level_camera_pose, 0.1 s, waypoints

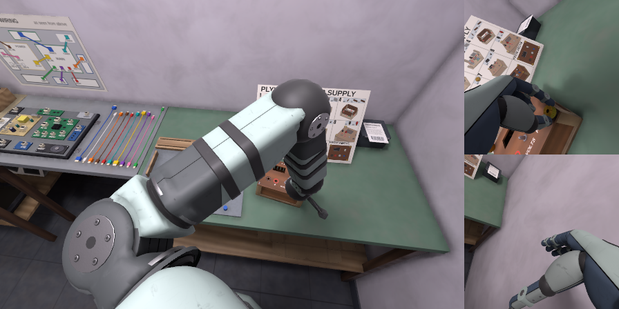R 520 215 -184, 0 100 0, 69 0 73, 81, tips 13 -10 103, 18 89 104, 3 90 105, -11 90 102. L 243 668 351, 0 100 3, -64 2 -77, 0, tips 4 -31 104, 22 -48 106, 6 -37 61, -8 -35 55. Base. Head 43 52. Camera 764, 0 79 62, 100 0 0
R630554204500600500569500573081t500500500i500500500m500500500r500500500 L561667338500600503436502423000t500500500i500500500m500500500r500500500 B500500500 E500500

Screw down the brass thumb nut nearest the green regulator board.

L561667338501600503436503423002t495503500i504497500r500500499 E497500
